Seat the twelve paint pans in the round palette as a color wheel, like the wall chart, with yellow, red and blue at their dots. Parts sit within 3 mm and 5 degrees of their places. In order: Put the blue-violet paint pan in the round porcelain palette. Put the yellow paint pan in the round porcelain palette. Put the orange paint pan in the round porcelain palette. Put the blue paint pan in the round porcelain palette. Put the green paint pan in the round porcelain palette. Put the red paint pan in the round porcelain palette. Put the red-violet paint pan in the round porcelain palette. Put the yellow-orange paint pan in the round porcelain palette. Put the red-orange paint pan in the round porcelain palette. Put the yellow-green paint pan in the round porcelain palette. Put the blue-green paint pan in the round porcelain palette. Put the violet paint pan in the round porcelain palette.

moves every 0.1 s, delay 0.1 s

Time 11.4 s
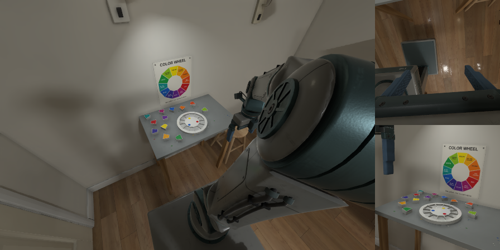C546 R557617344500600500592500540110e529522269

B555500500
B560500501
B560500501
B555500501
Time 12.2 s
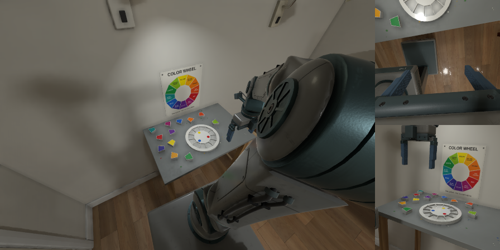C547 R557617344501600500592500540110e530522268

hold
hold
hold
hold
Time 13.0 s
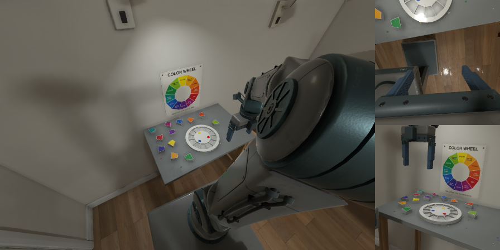C547 R554619344500600500593500538070e529522269

R455531508500507500500
R447537509500508500500
R444539510500509500500
R444539510500509501500
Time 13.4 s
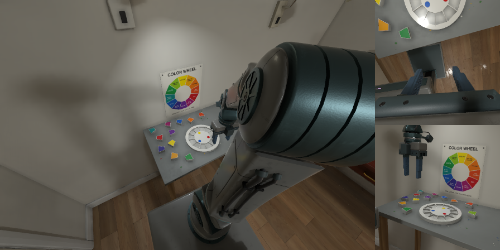C547 R536632348501600500596499529060e526522276

R444539510500509501500
R443539510500509500500
R443539510500509500500
R443539510501509501500
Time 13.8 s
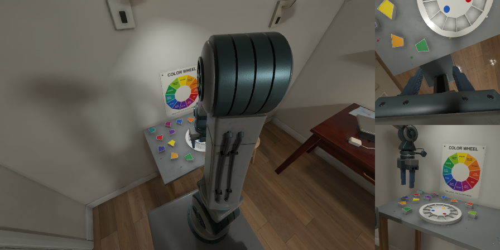C547 R510650352501600499599499515060e511524297

R444539510501509501500
R446538510501509501500
R449535510500508501500
R460527508500506501500
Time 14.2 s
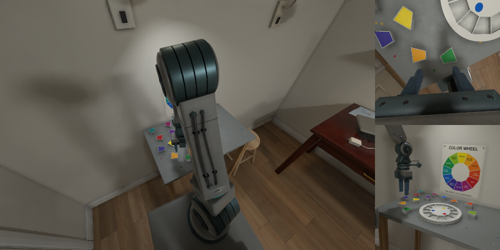C547 R488666356501600499600499502060e495532312

R472519506501504501500
R485509503
hold
R499500501500500500500
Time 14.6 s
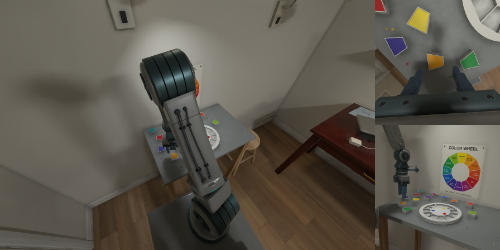C547 R480671358500600500600500499060e489536316

hold
R500500500
R500502500
R499512502
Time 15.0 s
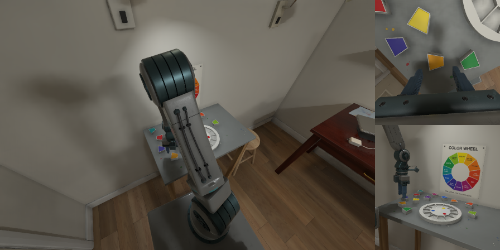C547 R480671358500600500600500499060e488536316

R498525505
R498531504
R499529501
R500519499
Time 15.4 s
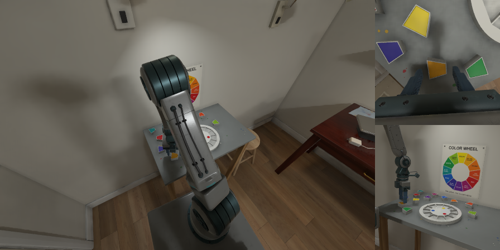C547 R479682359500600500600500499060e485543325

R501510500
hold
hold
hold
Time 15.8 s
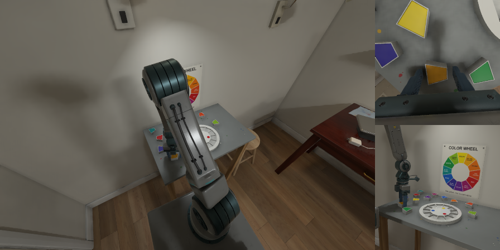C547 R479685359500600500600500499060e485545328

R500500500500500500473
hold
hold
hold
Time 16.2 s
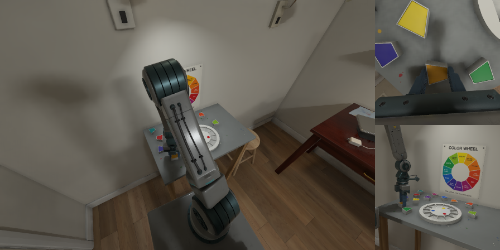C547 R479685359500600500600500499040e485545328

hold
R500500500500500500493
hold
R500500500500500501504
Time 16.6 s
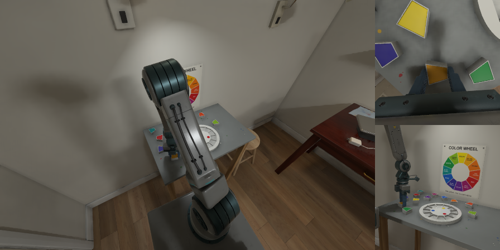C547 R479685359500600500600500499040e485545328

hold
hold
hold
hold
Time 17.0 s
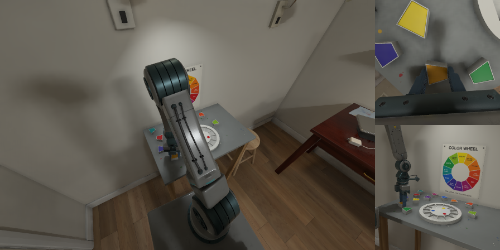C547 R479685359500600500600500499040e486544328

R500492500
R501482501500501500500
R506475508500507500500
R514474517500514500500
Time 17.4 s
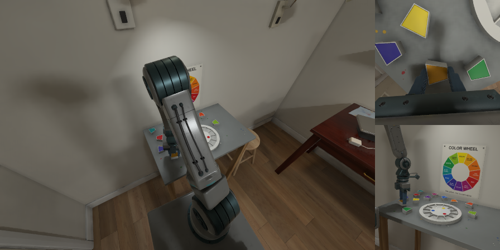C547 R480679360499600500600501495041e487541324

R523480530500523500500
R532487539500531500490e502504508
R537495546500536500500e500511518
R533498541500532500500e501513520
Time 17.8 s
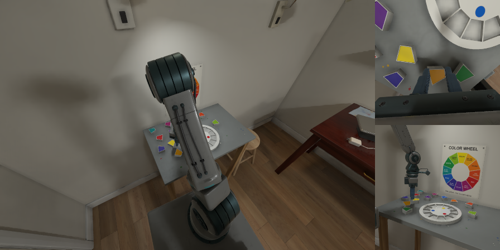C547 R492673375499600500590501456031e489541326

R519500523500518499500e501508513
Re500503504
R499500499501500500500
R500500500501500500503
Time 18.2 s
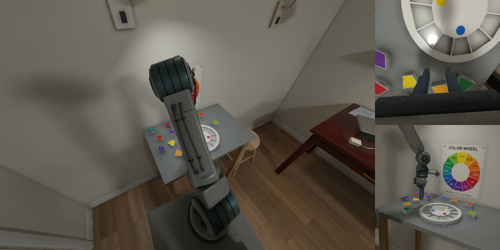C547 R497673381500600501581500442031e490543329

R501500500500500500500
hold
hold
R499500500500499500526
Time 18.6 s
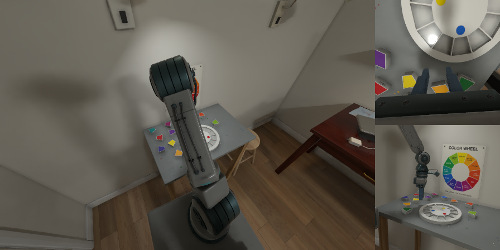C547 R497673381500600501581500442034e489543329

R492501498500495500500
R482502496500489500500
R468504492500481500500
R457505490500475500500
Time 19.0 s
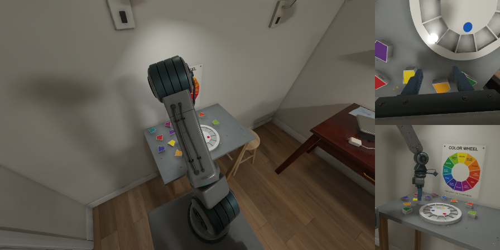C547 R492673380500600500587500451060e488543328

R451504489500471500500
R448503488500469500500
R449503488500469500500
R453505489500472500500
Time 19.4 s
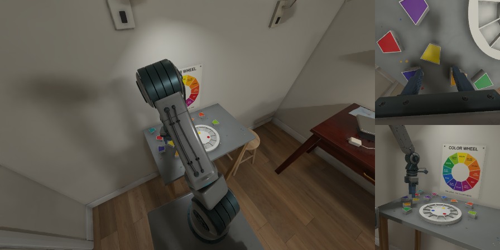C547 R469675374500600500600500496060e480545325

R463507492500478501500
R474508494500485501500
R487505497500492500500
R495502499500497500500
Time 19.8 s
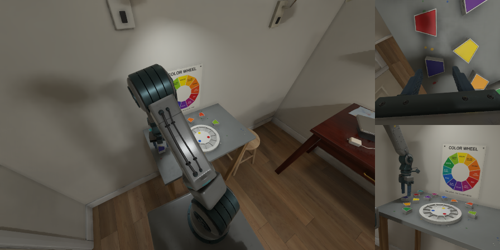C547 R457678372500600500598500520060e476547324

hold
hold
hold
hold
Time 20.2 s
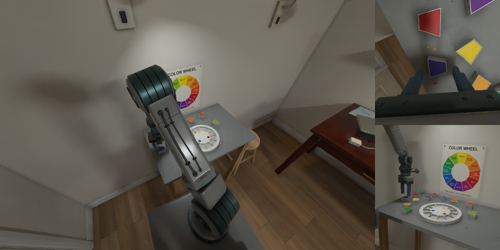C547 R457678372500600500598500521060e476547325

R501506500
R501513500
R500516500
R500514500
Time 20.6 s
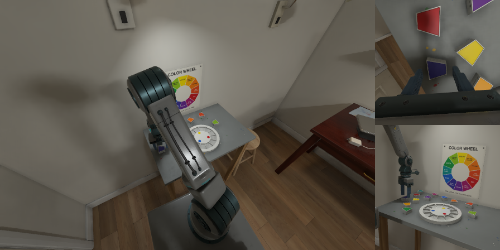C547 R457682372500600500598500521060e475550327

R500509500
R500505500
R500502500
hold
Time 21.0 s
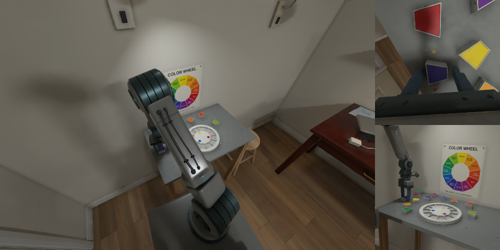C547 R457685372500600500598500521060e474552329

hold
R500500500500500500473
hold
hold
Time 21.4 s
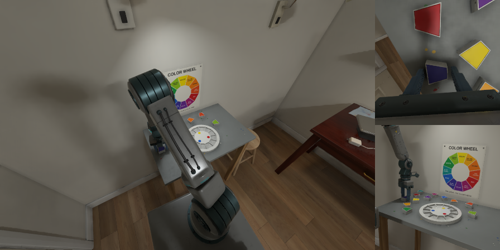C547 R457685372500600500598500521040e474552329

hold
hold
R500500500500500500493
R500500500500500500504
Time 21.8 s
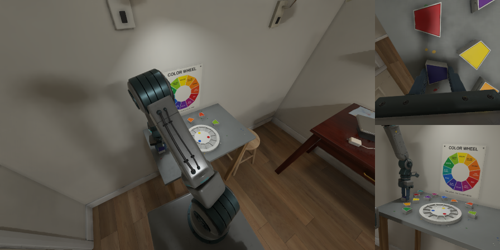C547 R457685372500600500598500521040e474552329

hold
hold
hold
hold
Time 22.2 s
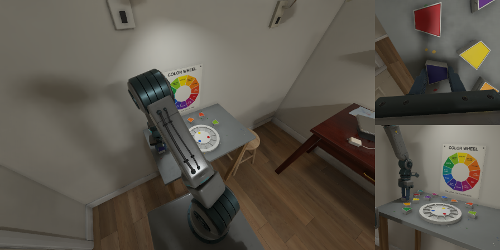C547 R457685372500600500598500521040e474552329

R500491500
R502482500500499500500
R512475501500493500500
R524474502500486500500
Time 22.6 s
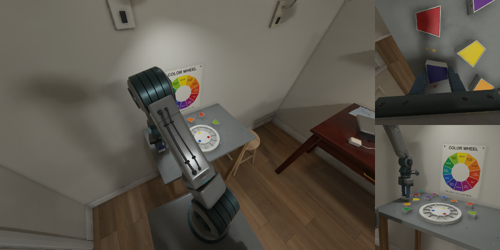C547 R459679372500600500597500524040e477548326

R542480504500477500500
R556487505500468500500
R566494506500463500500
R569497506500461499500
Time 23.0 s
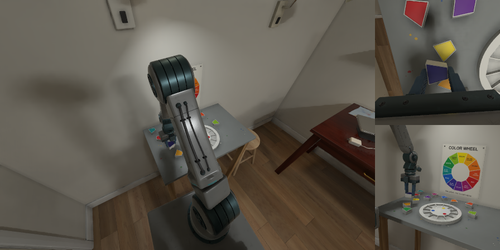C547 R480673374500600501579500561040e494541327

R570500505500460499500
R570500506500460500500
R568502506500461500500
R563503506500464500500e543502505
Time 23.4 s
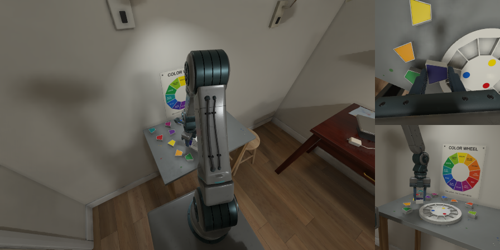C547 R506673376500600500540500592040e510539330

R549506504500472499500e532504506
R534508503501480499500e523505506
R518506502501489499500e512504504
Re504502501
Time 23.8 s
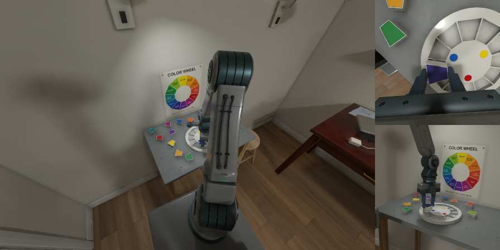C547 R525676378501600501503499600040e526541333

R500500500500500500500
hold
hold
hold
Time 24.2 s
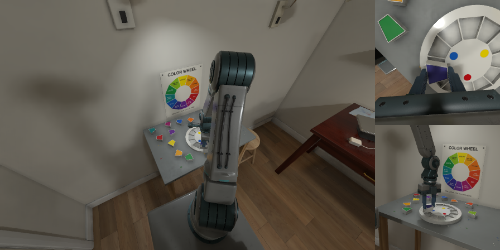C547 R525676378501600501503499600040e526541333

R500502499
R501504499499500500500
R501505499
R500505500
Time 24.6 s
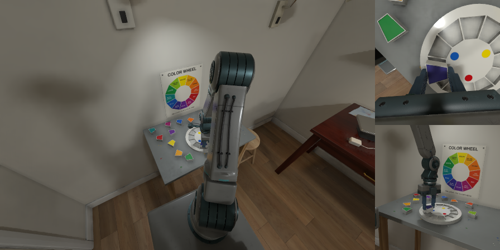C547 R525677377501600500503500600040e527542334

R500506499
R500506500
R500506500
R500506500
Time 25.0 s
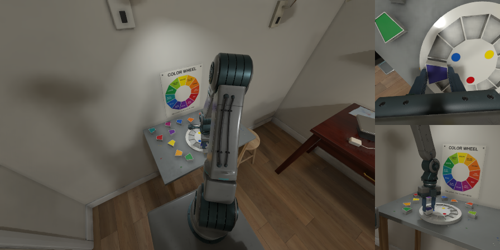C547 R525680377501600500503500600040e527543336

R500506500
R500505500
R500505500
R500505500
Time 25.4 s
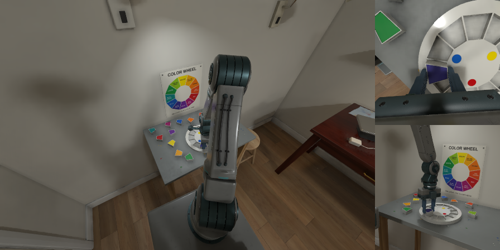C547 R525682377501600500503500600040e527545338

R500504500500500500520
hold
hold
hold
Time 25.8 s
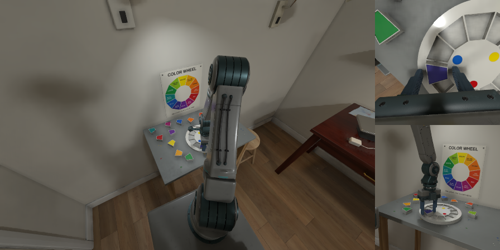C547 R525683377501600500503500600060e527545339

hold
hold
R500492500
R498483500
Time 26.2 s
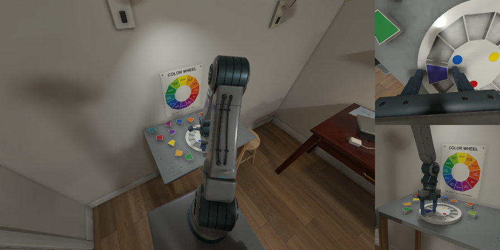C547 R525682377501600500503500600060e527545338

R489481501500503500500
R477485503500507500500
R459490506500512500500
R445493507500516500500
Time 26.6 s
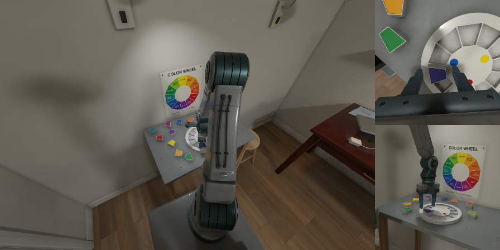C547 R516676379501600500512500599060e520541334

R436497508500519500500
R433500508500520500500
R434503508500519500500
R438504507500517500500
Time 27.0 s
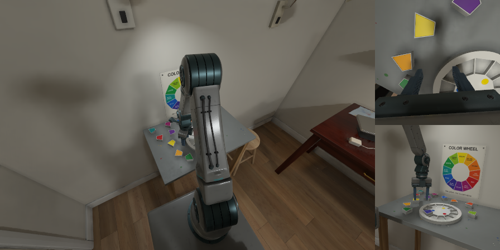C547 R489675382501600500539500592060e503544335

R451507506500514501500
R467508504500510501500
R484506503500505500500
R494502501500502500500
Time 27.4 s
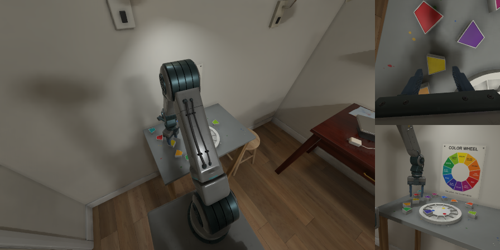C547 R474678384501600500552500585060e492548336

hold
hold
hold
hold
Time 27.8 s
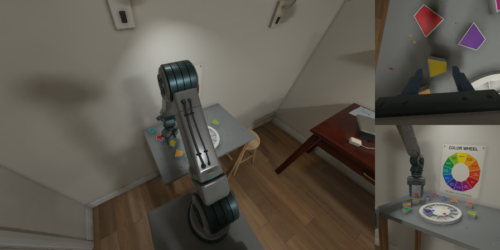C547 R473678384500600500553500585060e492548336

R501506500
R501513500
R500517500
R500515500
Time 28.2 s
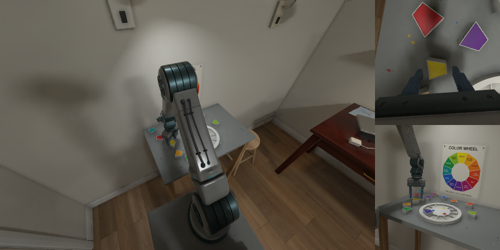C547 R474682384500600500553500585060e491550338

R500510500
hold
R500501500
R500500500501500500473
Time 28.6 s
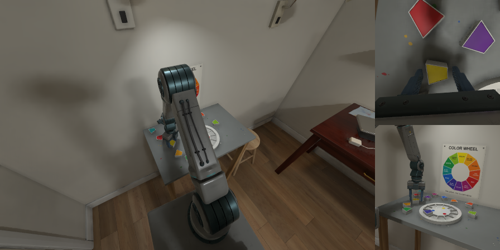C547 R473685384500600500553500585060e491552340

hold
R500500500500500500500
hold
hold
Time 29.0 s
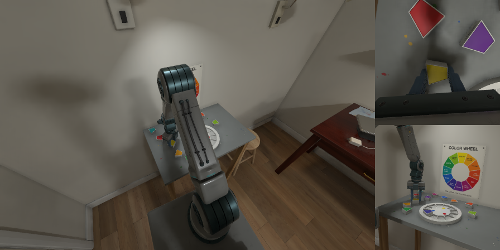C547 R473685384500600500553499585040e491552340

hold
R500491500500500500504
R501482501500501500500
R506475504500508500500
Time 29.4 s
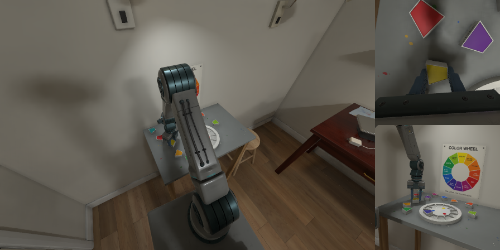C547 R474681384500600501553499585040e492550338

R513474509500518500500e503487487
R522479516500530500500
R529486520500541500500
R534495524500548500500
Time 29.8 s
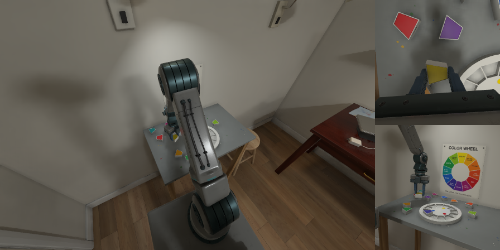C547 R482673390500600501582499557040e493546335

R536499525500550500500
R536500525500551500500
R537500526500552500500
R537500526500552500500
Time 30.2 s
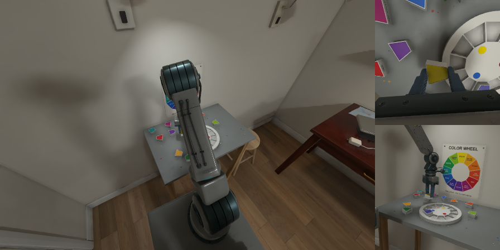C547 R497672400500600500599500487040e494550339

R537501526500551500500
R535502524500549500500
R533504522500546500500
R526507518501536500500
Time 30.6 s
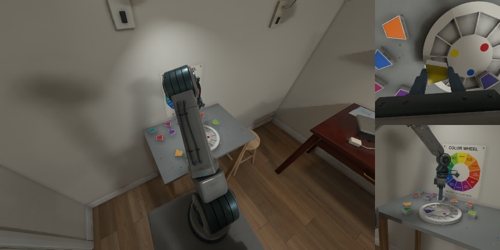C547 R511673410500600500567500426040e494557346

R518508513501525500500
R509505506500513499500
R503502502
R500500500500500500500
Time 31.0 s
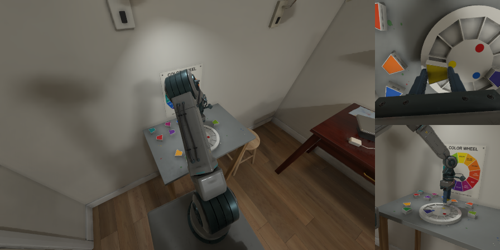C547 R516676413501600500548500412040e494561349

hold
hold
R500502499
R500505499
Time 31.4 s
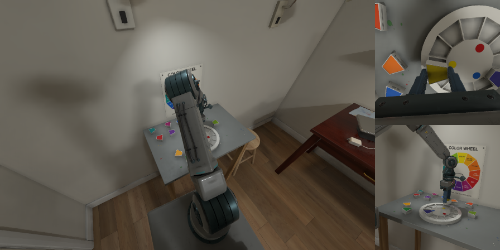C547 R516676414500600501548500412040e494561349

R500506500
R500506500
R500506500
R500506500
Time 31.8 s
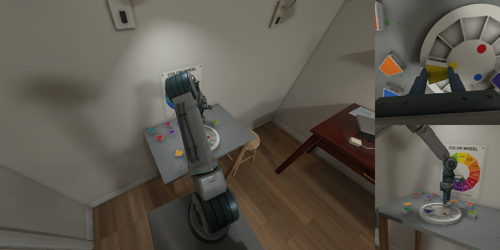C547 R516678413500600500548500412040e494562350

R500506500
R499505500
R500505499
R500506500
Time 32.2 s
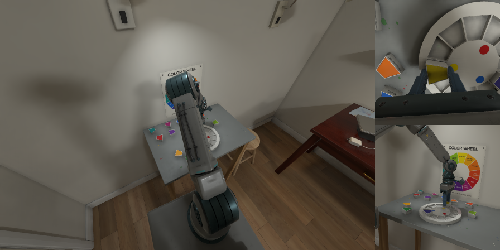C547 R516681413500600500548500412040e494564351

R500506500
R500504500
R500502500500500500520
R500501500
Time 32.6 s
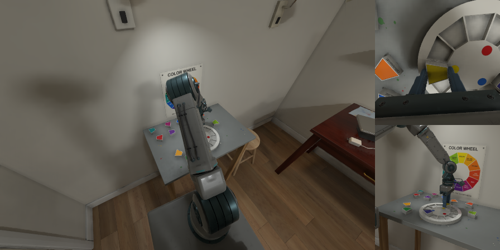C547 R516683413500600500548500412040e494565352

hold
hold
hold
hold
